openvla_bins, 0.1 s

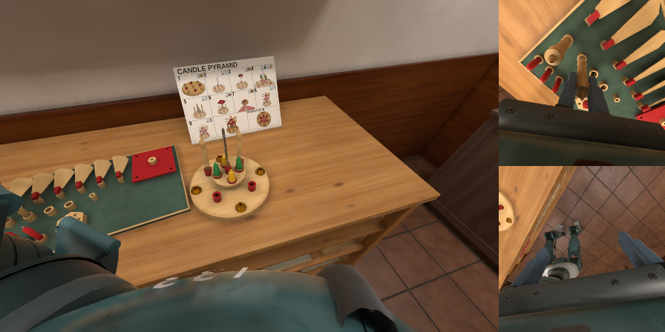R 402 -83 112, 0 70 72, 92 28 -27, 110. L -654 68 515, 0 70 71, 47 -63 62, 18. Base. Head 23 46. Camera 557, 0 -70 -72

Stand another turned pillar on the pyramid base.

128 128 128 128 128 128 255 139 122 121 128 131 130 24 128 128 128 128 128
